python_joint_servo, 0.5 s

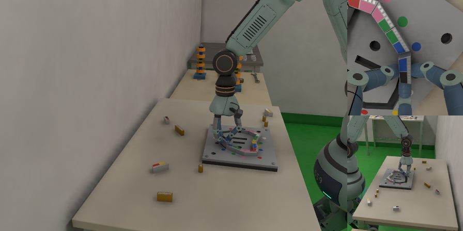R joints 14 14 121 8 38 -5, 365 -84 43, -3 6 -100, 96 -28 -4, 13, tips 0 -15 146, 13 7 146, -12 7 145. Torso joints 231. Base. Camera 574 731 484, -5 -91 -40, -100 5 0
arm.servo_j([0.248, 0.248, 2.104, 0.145, 0.668, -0.079])
arm.gripper.move(0.013)
arm.move_thumb(0.000, -0.015, 0.146)
arm.move_index(0.013, 0.007, 0.146)
arm.move_middle(-0.012, 0.007, 0.145)
torso.move(0.231)
base.move(0.000, 0.000, 0.000)

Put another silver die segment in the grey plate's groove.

arm.servo_j([0.247, 0.266, 2.111, 0.149, 0.643, -0.084])
arm.gripper.move(0.000)
arm.move_thumb(0.000, -0.005, 0.141)
arm.move_index(0.002, -0.001, 0.139)
arm.move_middle(-0.002, 0.001, 0.139)
